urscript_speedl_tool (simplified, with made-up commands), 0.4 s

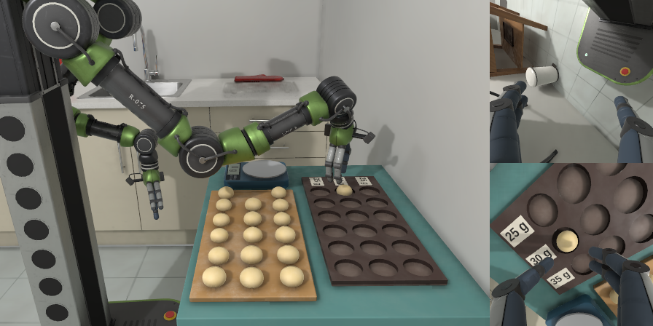R 248 432 982, 0 100 0, -51 0 -86, 52, tips 0 -35 145, 12 34 146, -12 34 146. L -308 638 1163, 20 76 -62, -24 65 72, 126, tips 0 75 145, 12 -74 147, -12 -74 147. Base. Camera 1351, -1 38 93, 100 2 0

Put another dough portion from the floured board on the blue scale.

right: speedl(in_tool([-0.141, 0.110, -0.017, 0.00, 0.00, 0.00]), a=5)
right: rq_move(143)
right: set_thumb([0.000, 0.000, 0.000])
right: set_index([0.000, 0.000, 0.000])
right: set_middle([0.000, 0.000, 0.000])
left: speedl(in_tool([0.000, 0.000, 0.000, 0.00, 0.00, 0.00]), a=5)
left: rq_move(0)
left: set_thumb([0.000, 0.000, 0.000])
left: set_index([0.000, 0.000, 0.000])
left: set_middle([0.000, 0.000, 0.000])
set_base([0.000, 0.000, 0.000])
